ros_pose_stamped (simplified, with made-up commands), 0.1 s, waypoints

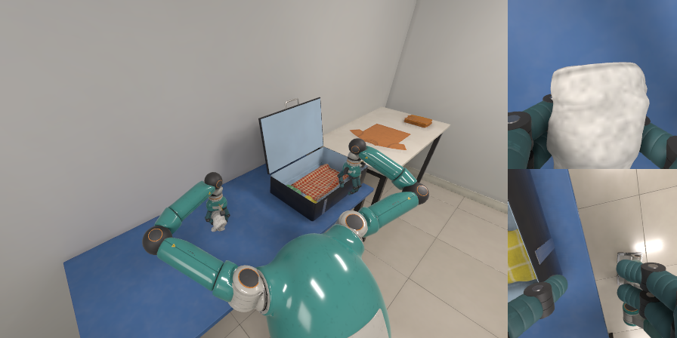R 296 -456 252, 0 0 -100, -100 0 0, 41, tips 0 -30 145, 12 28 146, -12 29 147. L 477 158 192, 1 0 -100, 11 99 0, 15, tips 0 21 146, 12 -11 146, -12 -11 147. Base. Camera -284 415 1011, 72 -42 -56, -51 -86 -1
right_pose: {position: {x: 0.2965, y: -0.4561, z: 0.2521}, orientation: {x: 0.708, y: -0.707, z: -0.002, w: 0.001}}
right_gripper: {position: 0.0407}
right_thumb: {thumb_x: 0.0000, thumb_y: -0.0295, thumb_z: 0.1453}
right_index: {index_x: 0.0115, index_y: 0.0278, index_z: 0.1464}
right_middle: {middle_x: -0.0115, middle_y: 0.0286, middle_z: 0.1472}
left_pose: {position: {x: 0.4775, y: 0.1581, z: 0.1917}, orientation: {x: 0.055, y: 0.998, z: -0.002, w: 0.003}}
left_gripper: {position: 0.0154}
left_thumb: {thumb_x: 0.0000, thumb_y: 0.0214, thumb_z: 0.1459}
left_index: {index_x: 0.0115, index_y: -0.0107, index_z: 0.1464}
left_middle: {middle_x: -0.0115, middle_y: -0.0114, middle_z: 0.1465}
base: {forward: 0.0000, left: 0.0000, turn_left: 0.000}

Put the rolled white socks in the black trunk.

right_pose: {position: {x: 0.2970, y: -0.4562, z: 0.2513}, orientation: {x: 0.711, y: -0.704, z: -0.001, w: 0.003}}
right_thumb: {thumb_x: 0.0000, thumb_y: -0.0299, thumb_z: 0.1454}
right_index: {index_x: 0.0115, index_y: 0.0280, index_z: 0.1463}
right_middle: {middle_x: -0.0115, middle_y: 0.0291, middle_z: 0.1474}
left_pose: {position: {x: 0.4827, y: 0.1084, z: 0.2017}, orientation: {x: 0.055, y: 0.998, z: -0.002, w: 0.005}}
left_gripper: {position: 0.0136}
left_thumb: {thumb_x: 0.0000, thumb_y: 0.0203, thumb_z: 0.1457}
left_index: {index_x: 0.0115, index_y: -0.0098, index_z: 0.1459}
left_middle: {middle_x: -0.0115, middle_y: -0.0112, middle_z: 0.1469}
base: {forward: -0.0001, left: 0.0006, turn_left: 0.000}
